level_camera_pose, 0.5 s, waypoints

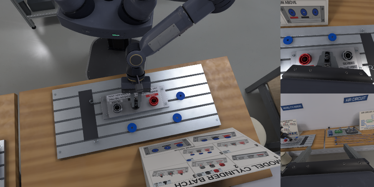R -646 602 587, 21 30 -93, -98 2 -22, 110. L 14 819 234, 3 84 -55, -100 0 -5, 14. Base. Camera 876, 4 95 32, 100 -4 0
R338650397521530407402502478110 L504705309503584445400500495014 B500500500

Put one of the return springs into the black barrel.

L503706310503577436400500495000
